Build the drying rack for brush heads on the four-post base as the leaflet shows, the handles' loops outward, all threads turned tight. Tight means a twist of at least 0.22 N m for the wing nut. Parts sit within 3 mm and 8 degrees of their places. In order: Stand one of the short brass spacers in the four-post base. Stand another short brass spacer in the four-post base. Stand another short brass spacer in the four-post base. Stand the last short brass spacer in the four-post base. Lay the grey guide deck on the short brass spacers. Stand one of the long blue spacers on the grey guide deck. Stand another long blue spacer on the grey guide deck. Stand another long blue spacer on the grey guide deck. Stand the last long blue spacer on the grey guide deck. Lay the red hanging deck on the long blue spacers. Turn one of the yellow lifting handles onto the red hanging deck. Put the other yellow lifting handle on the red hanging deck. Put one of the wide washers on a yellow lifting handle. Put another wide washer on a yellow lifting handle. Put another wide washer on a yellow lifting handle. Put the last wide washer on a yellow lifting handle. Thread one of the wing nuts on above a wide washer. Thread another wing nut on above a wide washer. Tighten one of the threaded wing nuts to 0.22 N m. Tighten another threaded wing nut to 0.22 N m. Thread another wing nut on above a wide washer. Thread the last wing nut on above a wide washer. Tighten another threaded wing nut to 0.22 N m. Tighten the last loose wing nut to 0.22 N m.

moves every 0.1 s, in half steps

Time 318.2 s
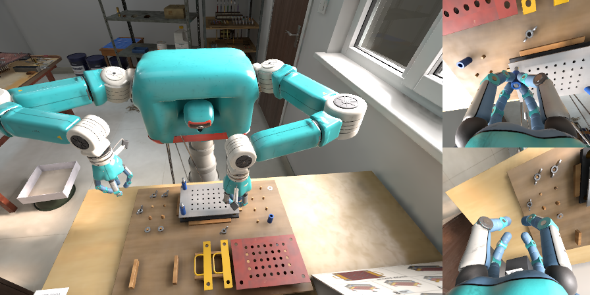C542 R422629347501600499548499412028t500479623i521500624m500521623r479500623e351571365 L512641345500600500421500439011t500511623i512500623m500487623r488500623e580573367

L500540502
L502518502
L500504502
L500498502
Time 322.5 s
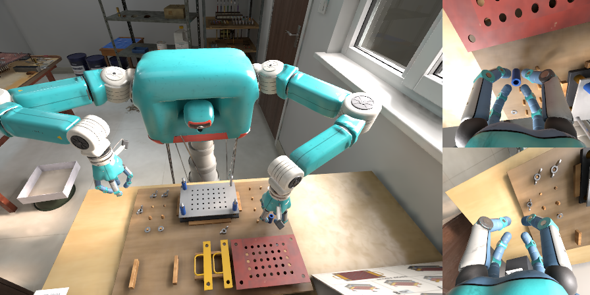C542 R422629347501600499548499412028t500479623i521500624m500521623r479500623e351572365 L542653340499600500421500439028t500521624i521500623m500479623r480500623e599579380

hold
hold
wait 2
Lt500494500i494500500m500505500r505500500
hold
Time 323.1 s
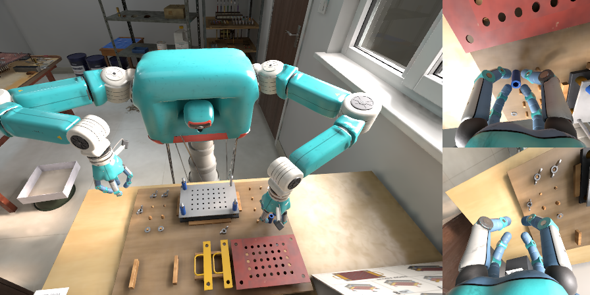C542 R422629347501600499548499412028t500479623i521500624m500521623r479500623e351571365 L542654340499600500421499439024t500518624i519500624m500481623r481500623e599579380

Lt500494500m500505500
Lt500494500i494500500m500506500r505500500
Lt500494500i494500500m500506500r505500500
Lt500494499i494500499m500506499r505500500
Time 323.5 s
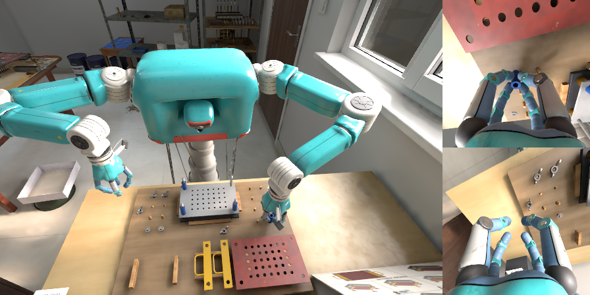C542 R421629347501600499548499412028t500479623i521500624m500521623r479500623e351571365 L542654340499600500421499439013t500513624i514500624m500486624r486500623e599579380

Lt500499499i499500499m500501499r505500500
Lt500495497i494500497m500506497r504500498
Lt500491495i487500493m500512493r510500494
Lt500487493i482500490m500517491r514500491
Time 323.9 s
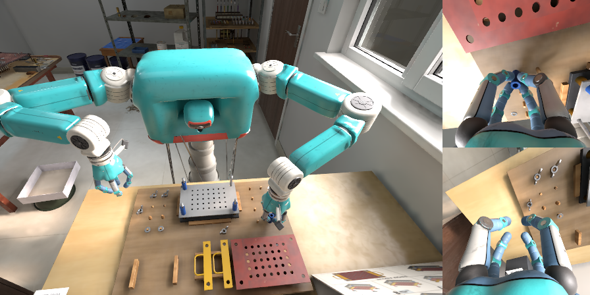C542 R422629347501600499548499412028t500479623i521500624m500521623r479500623e351572365 L542654340499600500421499439011t500512624i513500624m500487623r488500623e599579380

L497484504t500490495i486500493m500514493r511500494
L495460507m500513494
L481442520
L458436538
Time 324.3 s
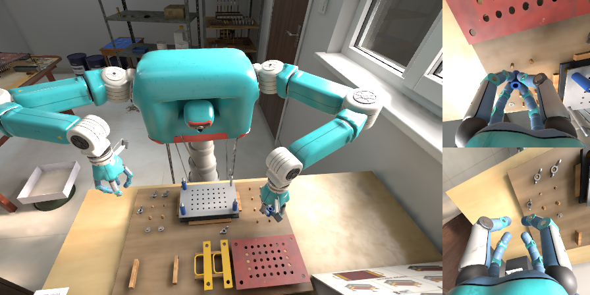C542 R422629347501600499548499412028t500479623i521500624m500521623r479500623e351572365 L539645343499600500421499439011t500511623i512500623m500487623r488500623e599576380

L444438553
L437444558
L435450561
L434454563
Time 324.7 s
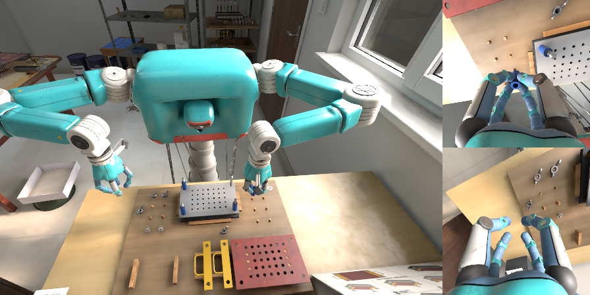C542 R422629347501600499548499412028t500479623i521500624m500521623r479500623e351572365 L525634355500600500421500439011t500511623i512500623m500487623r488500623e595570377

L432456563e458472472
L432460563e454470471
Re500498500 L439470556
L453484546
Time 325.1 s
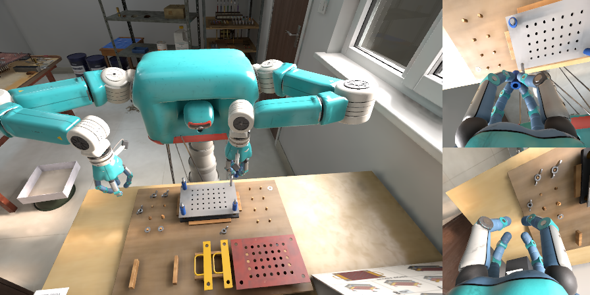C542 R421629347501600499548499412028t500479623i521500624m500521623r479500623e351572365 L512627368500600500421500439011t500511623i512500623m500487623r488500623e585564371

L470490528
L488500514
hold
hold
hold
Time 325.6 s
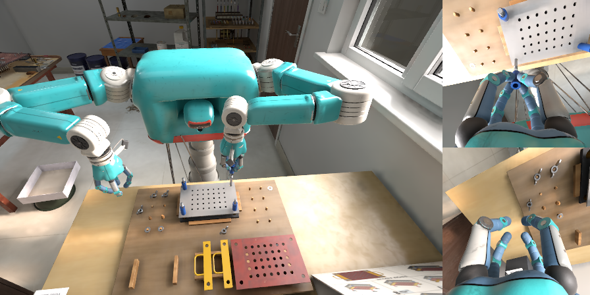C542 R422629347501600499548499412028t500479623i521500624m500521623r479500623e351571365 L509627370500600500421500439011t500511623i512500623m500487623r488500623e582563369

L500510500
L500522500
L500526500
L500528500
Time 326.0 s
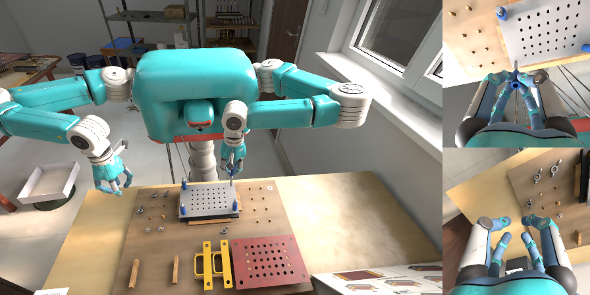C542 R422629347501600499548499412028t500479623i521500624m500521623r479500623e351571365 L509631370500600500421500439011t500511623i512500623m500487623r488500623e581566369

L500546502
L500562502
L500556502
L500538502
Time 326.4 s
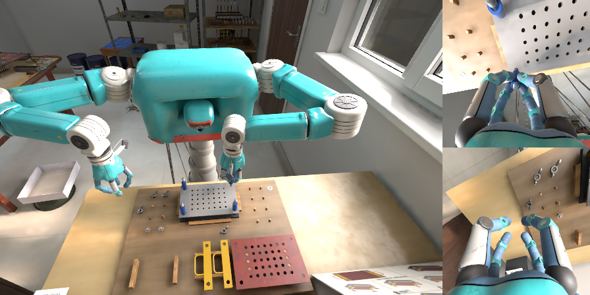C542 R422629347501600499548499412028t500479623i521500624m500521623r479500623e351571365 L509642370500600500421500439011t500511623i512500623m500487623r488500623e581574368

L500518502
hold
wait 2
Lt500495498i493500497m500507497r506500497
Lt500499500i499500500m500501500r501500500
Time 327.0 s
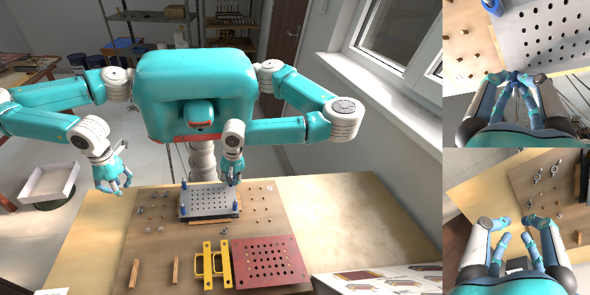C542 R422629347501600499548499412028t500479623i521500624m500521623r479500623e351571365 L509645370500600500421500439011t500512624i512500624m500487623r488500623e580576367

Lt500501500i501500500m500499500r499500500
Lt500503500i503500500m500497500r497500500
Lt500504499i504500499m500496499r496500499
Lt500508499i508500499m500492499r492500499
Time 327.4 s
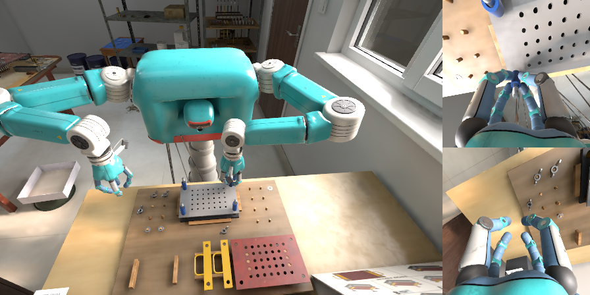C542 R422629347501600499548499412028t500479623i521500624m500521623r479500623e351571365 L509645370500600500421500439017t500515624i515500624m500485624r485500623e580576367

Li506500499m500494499r494500500
Lt500504500i504500500m500496500
hold
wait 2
L500496502
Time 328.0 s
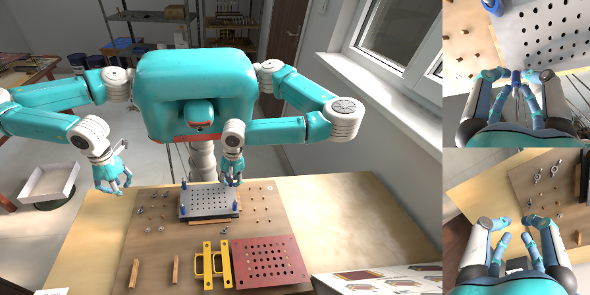C542 R422629347501600499548499412028t500479623i521500624m500521623r479500623e351571365 L509645370500600500421500439028t500521623i521500623m500479623r480500623e580576367

L500480502
L500452500
L506434489500494500500
L514428470500482500500
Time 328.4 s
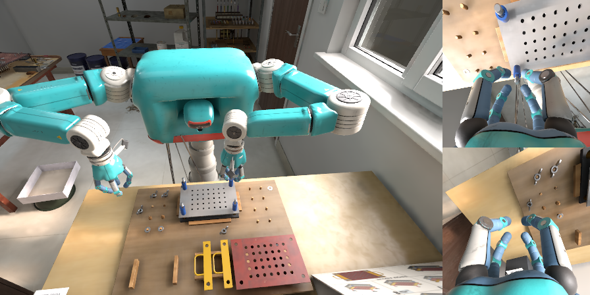C542 R421629347501600499548499412028t500479623i521500624m500521623r479500623e351571365 L510635368500600500423500436028t500521623i521500623m500479623r480500623e582571368

L524446445500470500500
L534476420500462500500
L538502406500458500500
L540516407500458500500
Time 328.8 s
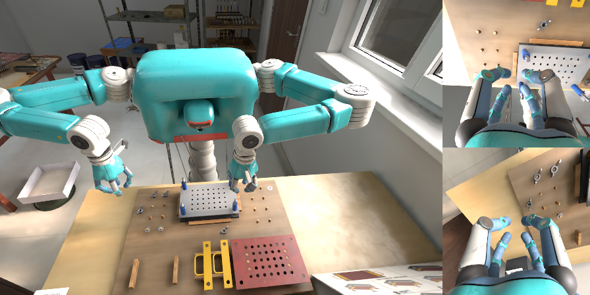C542 R422629347501600499548499412028t500479623i521500624m500521623r479500623e351571365 L517631350499600500445500417028t500521623i521500623m500479623r480500623e586568371

L540520407500458500500
L539524409498458500500
L540526407498456500500
L537528408500458500500
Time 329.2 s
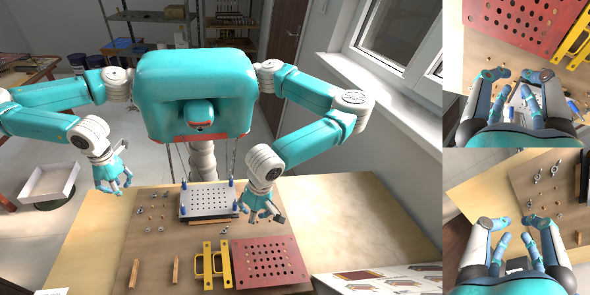C542 R422629347501600499548499412028t500479623i521500624m500521623r479500623e351571365 L526637330499600500474500403028t500521623i521500623m500479623r480500623e586572371

L537530410500458500500
L537530410498458498500
L534528420498462498500
L527522435498470500500
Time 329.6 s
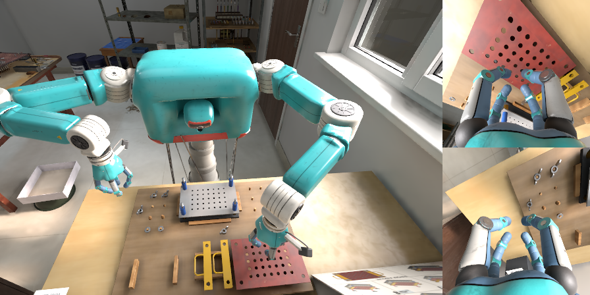C542 R421629347501600499548499412028t500479623i521500624m500521623r479500623e351571365 L533644311500600501503501400028t500521623i521500623m500479623r480500623e580578367

L518514458498480500500
L508504483
hold
hold
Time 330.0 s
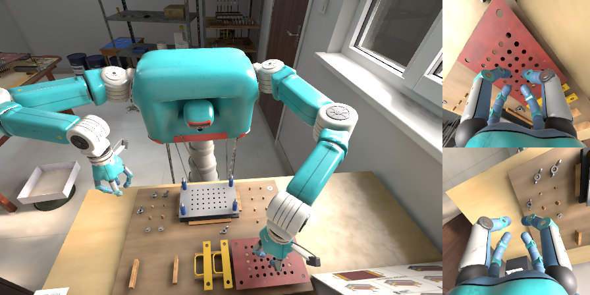C542 R421629347501600499548499412028t500479623i521500624m500521623r479500623e351571365 L535645307500600500509500400028t500521623i521500623m500479623r480500623e577580366

hold
Lt500503501i504500501m500498501r496500502
Lt500515504i517500504m500485504r483500504
Lt500533504i551500500m500467504r449500500
Lt500543500i567500488m500456500r433500488
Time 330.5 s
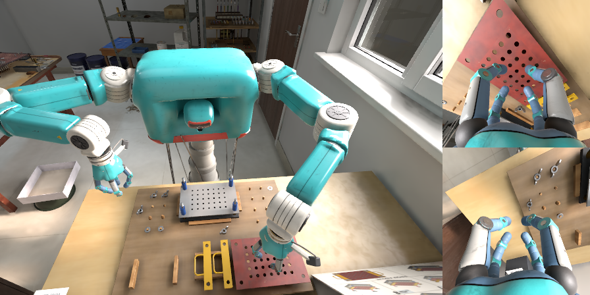C542 R422629347501600499548499412028t500479623i521500624m500521623r479500623e351571365 L535645307500600500509500400055t500535627i537500628m500467627r463500627e577579366

Lt500538496i557500483m500461496r442500483
Li533500483m500475495
Li514500490r486500490
Li506500494
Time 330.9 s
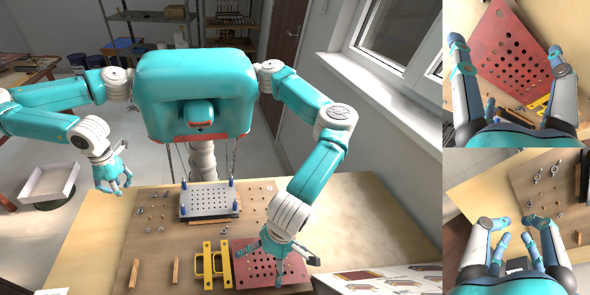C542 R422629347501600499548499412028t500479623i521500624m500521623r479500623e351571365 L535645307500600500509500400126t500572624i592500612m500429624r407500611e577579366

Li503500497r497500497
Lt500509496i502500498m500493497
Lm500493497r498500498
Lt500508496m500493497
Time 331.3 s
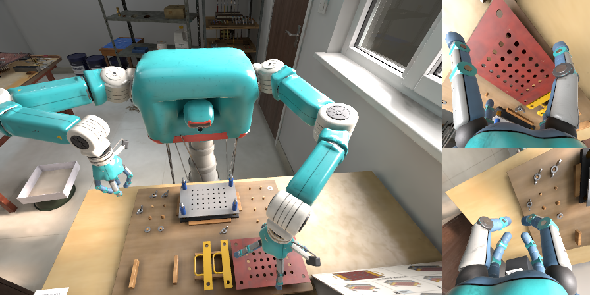C542 R422629347501600499548499412028t500479623i521500624m500521623r479500623e351571365 L535645307500600500509500400126t500579621i592500612m500424621r406500611e577579366

Li503500498m500495498r498500498
Lr498500498
Lt500501499
Li502500498
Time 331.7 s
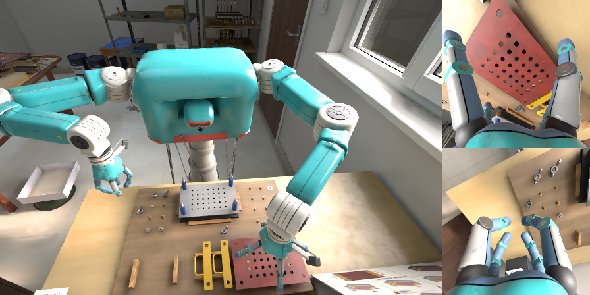C542 R422629347501600499548499412028t500479623i521500624m500521623r479500623e351571365 L535645307500600500509500400126t500582619i594500610m500419619r407500611e577579366

Li502500498
Li502500498
Li502500498
Lt500499500i502500498
Li502500498
hold
L498510502r495500495
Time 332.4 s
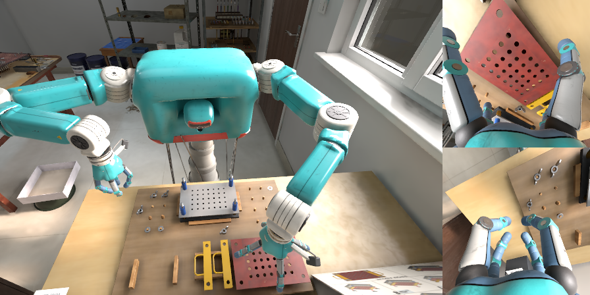C542 R422629347501600499548499412028t500479623i521500624m500521623r479500623e351571365 L534645307500600500509500400126t500581618i598500607m500419619r407500611e577579366

L498532502
L498546502
L500546502r495500495
L500534502498500500500
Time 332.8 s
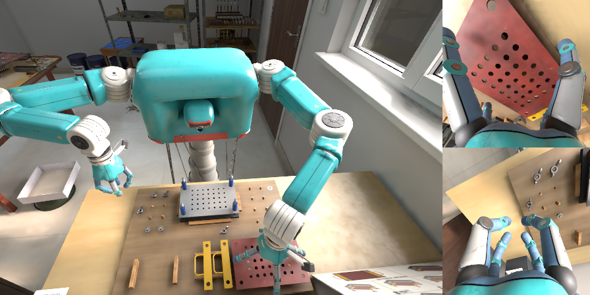C542 R422629347501600499548499412028t500479623i521500624m500521623r479500623e351571365 L534655307500600500509500400126t500581618i598500607m500419619r406500610e575584365

Lr495500495
L498500502r495500495
Lr495500495
Lr495500495
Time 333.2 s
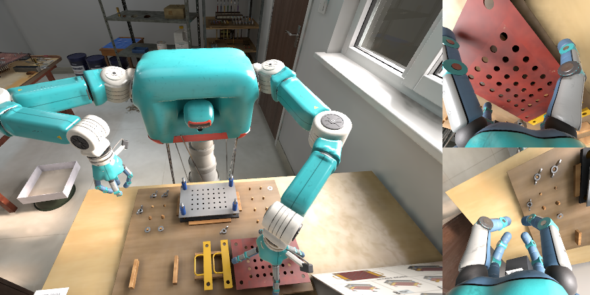C542 R421629347501600499548499412028t500479623i521500624m500521623r479500623e351571365 L534656307500600499509499400126t500581618i598500607m500419619r403500608e575586365

Lt500485505i498500502m500513504r501500500
Lr501500501
Lt500487504
Lt500496502m500507501
Lt500493503i499500501m500511504
